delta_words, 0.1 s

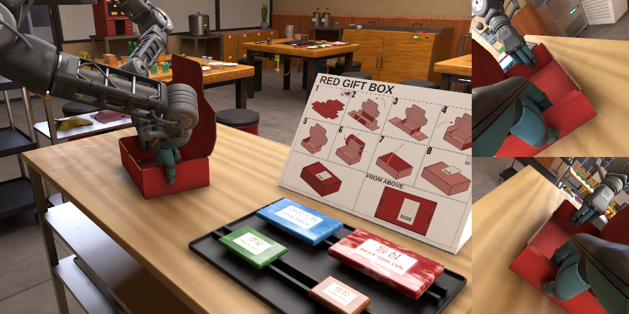R -161 401 872, 9 100 3, -49 2 87, 5, tips 17 39 124, 23 59 123, 6 59 122, -10 44 55. L -267 397 1092, 3 100 1, -45 1 89, 9, tips 15 -34 124, 23 -58 124, 6 -59 124, -10 -43 53. Base. Camera 1262, 0 37 93, 100 1 0

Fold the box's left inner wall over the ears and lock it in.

R left 2 down 9 near 1 cw 1 tipleft 2 close 5t500519493i499497499m500497499r500499501 L left 1 down 9 away 4 tipleft 1 close 9t503474488i498511496m499509495r500500503 B500500500
